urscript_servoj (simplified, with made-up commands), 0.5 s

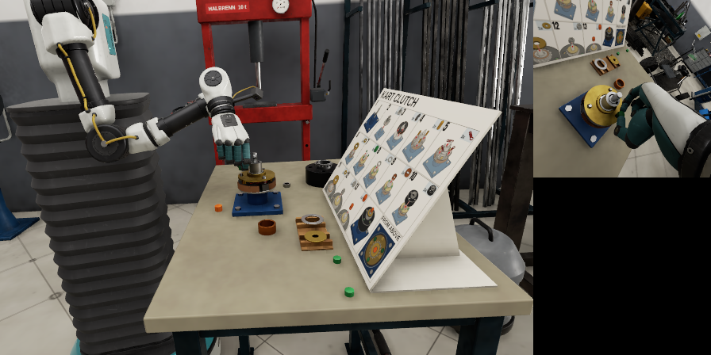R joints 6 11 107 -26 -105 72, 384 -384 945, 0 0 -100, 16 -99 0, 2, tips 17 34 106, 20 57 109, 6 45 63, -10 42 56, -22 42 51. Torso joints 443. Base. Camera 297 -1144 1185, 18 93 -32, 98 -21 -5
servoj([0.1029, 0.1903, 1.8753, -0.4614, -1.8277, 1.2517])
rq_move(250)
set_thumb([0.017, 0.034, 0.106])
set_index([0.020, 0.057, 0.109])
set_middle([0.006, 0.045, 0.063])
set_ring([-0.010, 0.042, 0.056])
set_little([-0.022, 0.042, 0.051])
set_torso([0.443])
set_base([0.000, 0.000, 0.0000])

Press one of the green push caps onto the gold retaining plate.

servoj([0.0855, 0.1937, 1.8554, -0.4538, -1.7960, 1.2722])
rq_move(254)
set_thumb([0.019, 0.051, 0.097])
set_index([0.021, 0.041, 0.098])
set_ring([-0.010, 0.042, 0.057])
set_little([-0.021, 0.041, 0.051])
set_base([0.000, 0.000, 0.0002])
